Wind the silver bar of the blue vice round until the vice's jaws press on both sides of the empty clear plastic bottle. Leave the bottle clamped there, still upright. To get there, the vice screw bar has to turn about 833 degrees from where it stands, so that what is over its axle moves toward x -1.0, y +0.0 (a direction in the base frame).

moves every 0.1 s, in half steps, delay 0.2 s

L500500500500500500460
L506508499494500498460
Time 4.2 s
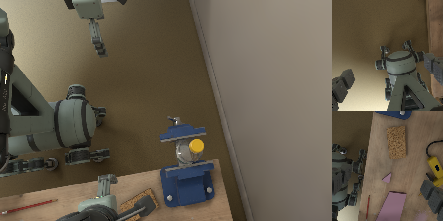C572 R481627230500600500518500402116e406597205 L464622342500600500518500402116e393583385

L512520496486498496460e511518538
L522534495480496494500e521532564
L529544492472496492460e524540573
L532548487468496491460
L534550484466494490460
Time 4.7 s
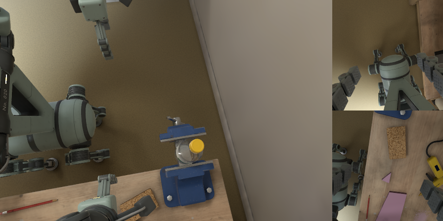C572 R481627230500600500518500402116e406597205 L467627341504599488520488403093e396586392

L536552481464494489460
L537554479463496491460
L537552476463496491460e511542550
L537552472464494489473
L540552468464494489500
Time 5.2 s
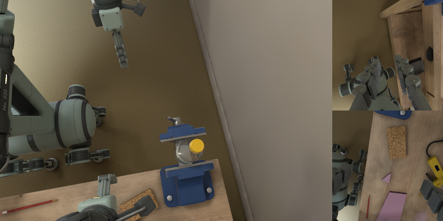C572 R481627230500600500518500402116e406597205 L477642336514589457521455413020e399598409

L541552467464494489500
L540552464464494489500
L539552461464496489500
L540552459464496489500e534566522
L543554456464494489500
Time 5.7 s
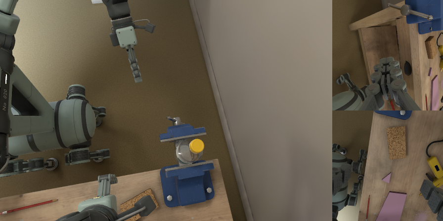C572 R481627230500600500518500402116e406597205 L488656327525568431520427434000e405612420

L539550454466494490500
L536546459469496489500
L530538465474496493500
L524530470480496494500
L516518479487498494500
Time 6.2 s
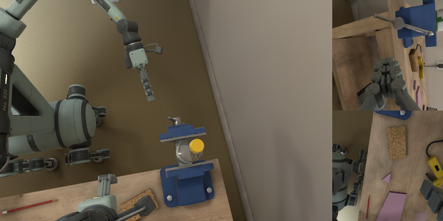C572 R481627230500600500518500402116e406597205 L498669315533542415515409461000e415633425

hold
hold
L499502497497500501500
L506508483488500497500
L516516468478500490500
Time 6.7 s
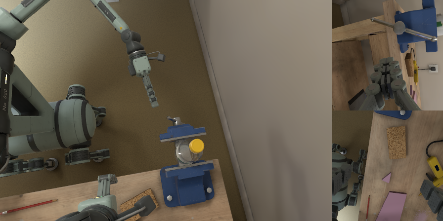C572 R481627230500600500518500402116e406597205 L501672312535534413512406469000e419643425

Re500500500 L526524452473500490500e530624479
L534528443472500489500e534648458
L540530445470500488500e525658443
L544530454472500489500e514652430
L543526473483498494500e510606437
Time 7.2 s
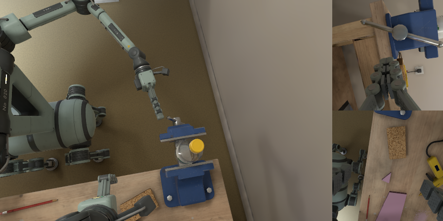C572 R481627230500600500518500402116e406597205 L507678300537511408504401490000e425668420

L544520488e509558449
L548510500e512532455
L551504507e516518458
L557492511e521504456
L563472510e528482456
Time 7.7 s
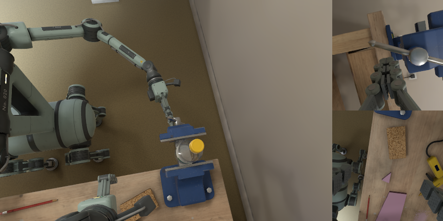C572 R481627230500600500518500402116e406597205 L520683296537500407500400500000e429692404

L568448513e533458464
L553424510e531444475
L521408504e521442497
L492400497e510444518
L460410491e497454538
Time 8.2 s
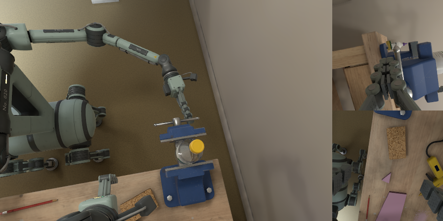C572 R481627230500600500518500402116e406597205 L534672298537500407501400500000e436687393

L433430485e486466551
L415464483e476482559
L412494481e473490556
L412526481e472508546
L419552481e473526535
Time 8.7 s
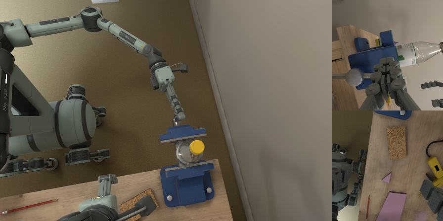C572 R481627229500600500518500402116e406597205 L520655295539500408500400500000e434676404

L446580484e476548518
L475594491e481566500
L507598497502504501500e487578480
L533596500e493576462
L562582507e505556451
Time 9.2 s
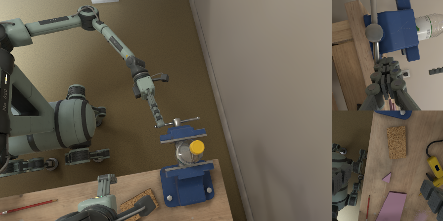C572 R481627230500600500518500402116e406597205 L507670292538499408499400501000e428683412

L582558513
L592522516
L592490519
L585460519
L567436517
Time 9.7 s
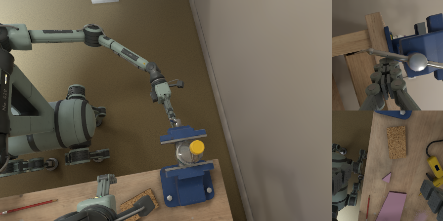C572 R481626230500600500518500402116e406597205 L523681294535499406499400500000e430695399

L530416505
L501406498
L469410492
L439428487e487462553
L420462484e480474561
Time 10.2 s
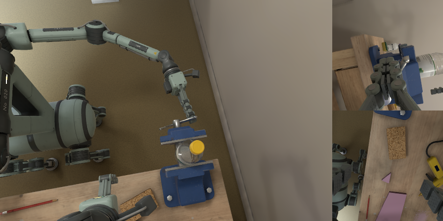C572 R481627230500600500518500402116e406597205 L533663296537501407500400499000e438682393

L414490482e475488557
L412522481e473504549
L418546480
L442576484
L469594489
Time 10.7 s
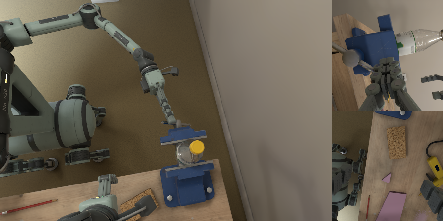C572 R481627230500600500518500402116e406597205 L512657292539500408500400500000e432676408

L500598496
L528596501
L558584506
L581566512
L592532516e527504444
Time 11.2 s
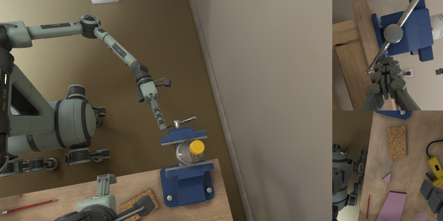C572 R481626230500600500518500402116e406597205 L510677291537499407499400501000e427691407

L593500518e536474447
L590466520
L575442520
L537420509
L508410503
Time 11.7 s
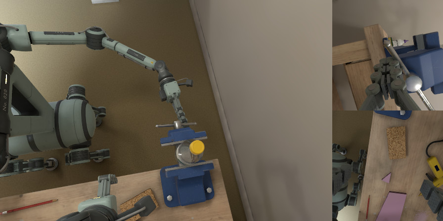C572 R481627230500600500518500402116e406597205 L531677294536500407500400500000e434692392

L480416494
L457430489
L447456487
L445476489
L450494489
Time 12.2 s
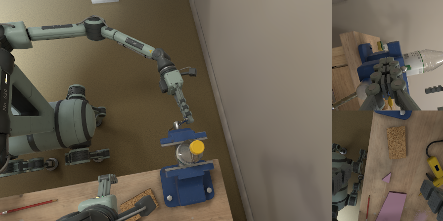C572 R481627230500600500518500402116e406597205 L528657293538500407500400500000e437679395

L454502490
L462506492
L469510492
L478514493
L477514492e493502510
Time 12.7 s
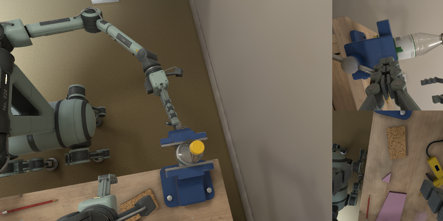C572 R481627230500600500518500402116e406597205 L517655292538500408500400500000e434677404

L478514493e496502507
Le498502503
hold
hold
L480510506
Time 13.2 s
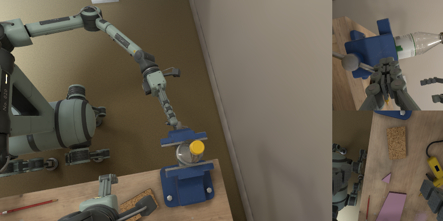C572 R481627230500600500518500402116e406597205 L516655291540498408499400501000e433677406

L476506523
L471506548
L465508568503508502540
L481500578502502501540
L485502574502502501540
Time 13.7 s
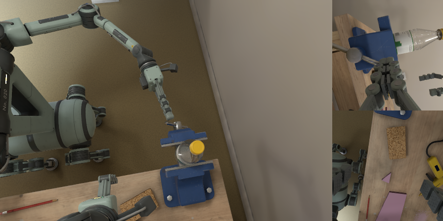C572 R481627230500600500518500402116e406597205 L512655298538499408500400501000e431678410

L486500570500502500540
L488502559500502500540e472502532
L490502546500500500540e475500527
L493500533500500500540
L495502523500500500540
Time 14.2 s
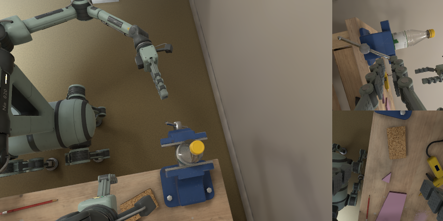C572 R481627230500600500518500402116e406597205 L508655316537500407500400500019e421680422

L497502515500500500540
L499500509500500500540
L501500503500500500540
L500500500500500500534
hold
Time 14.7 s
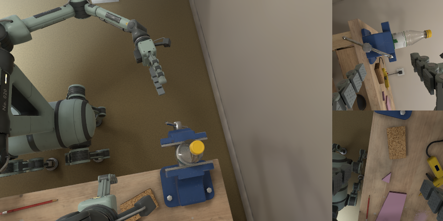C572 R481627230500600500518500402116e406597205 L507655321538500407500400500090e418681425

L500500500
hold
hold
hold
hold
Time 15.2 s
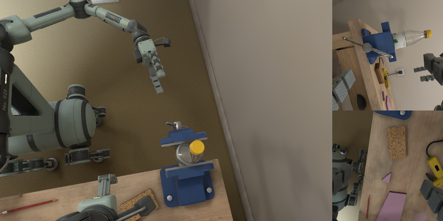C572 R481627230500600500518500402116e406597205 L507655321538500407500400500116e418681425

hold
hold
hold
hold
hold
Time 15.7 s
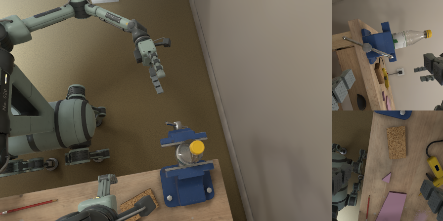C572 R481627230500600500518500402116e406597205 L507655321538500407500400500116e418681425

done
